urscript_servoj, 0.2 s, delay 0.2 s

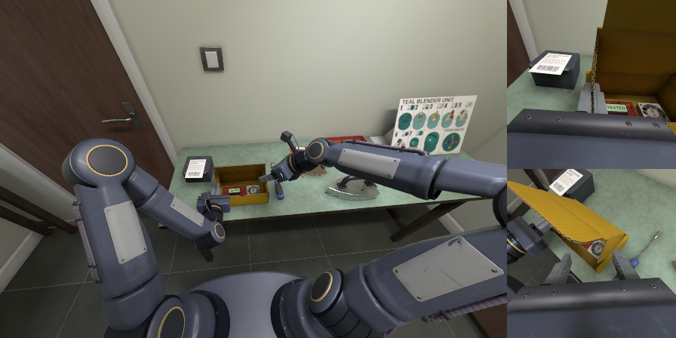R joints 42 11 56 116 1 32 141, 447 -99 186, 39 54 -75, 73 -68 -11, 69. L joints -3 46 21 141 24 -89 147, 472 103 97, 97 0 -22, -1 -100 -1, 2. Torso joints 432. Base. Camera 51 -8 645, 68 -6 -73, -9 -100 0
servoj([0.7357, 0.1951, 0.9733, 2.0286, 0.0224, 0.5514, 2.4654]) # right
rq_move(96) # right
servoj([-0.0510, 0.8092, 0.3623, 2.4574, 0.4184, -1.5460, 2.5643]) # left
rq_move(250) # left
set_torso([0.432])
set_base([0.000, 0.000, 0.0000])

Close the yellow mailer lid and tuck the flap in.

servoj([0.5716, 0.2637, 0.9970, 1.7088, -0.1275, 0.9372, 2.4310]) # right
servoj([-0.0503, 0.8088, 0.3627, 2.4561, 0.4188, -1.5417, 2.5643]) # left
rq_move(255) # left
set_base([0.000, 0.000, 0.0001])
